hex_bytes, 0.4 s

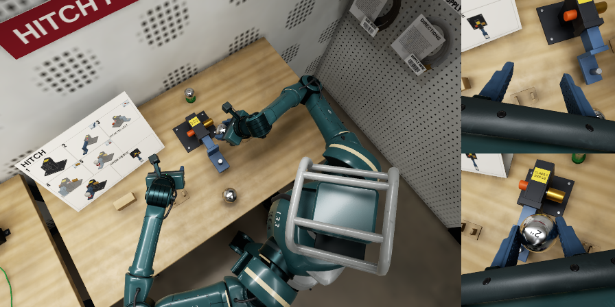R -18 965 407, -52 81 26, 43 -2 90, 50. L -193 970 260, -4 82 56, 100 0 7, 68. Base. Camera 1179, 1 95 31, 100 -1 0

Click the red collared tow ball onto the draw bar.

6205948F68567FA78DA5C80080080080080080060E800800800
